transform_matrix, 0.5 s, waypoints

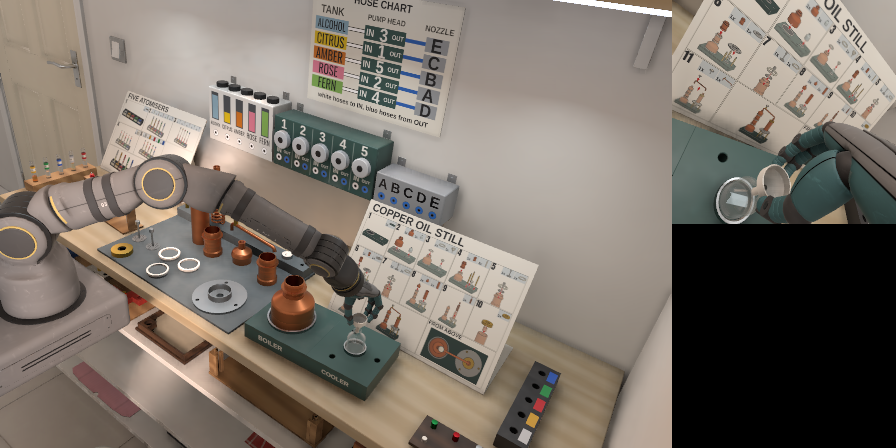R 471 -463 893, -2 1 -100, 91 -42 -2, 28, tips 13 18 104, 20 59 105, 5 59 105. Base. Camera -276 -867 1590, 73 48 -49, 59 -81 9
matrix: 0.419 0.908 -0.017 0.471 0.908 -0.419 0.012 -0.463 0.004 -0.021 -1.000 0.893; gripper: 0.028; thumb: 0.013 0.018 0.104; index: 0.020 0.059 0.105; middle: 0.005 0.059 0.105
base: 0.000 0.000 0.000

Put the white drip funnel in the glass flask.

matrix: 0.419 0.908 -0.017 0.470 0.908 -0.419 0.012 -0.464 0.004 -0.021 -1.000 0.880; gripper: 0.013; thumb: 0.014 0.029 0.102; index: 0.019 0.053 0.104; middle: 0.005 0.054 0.104
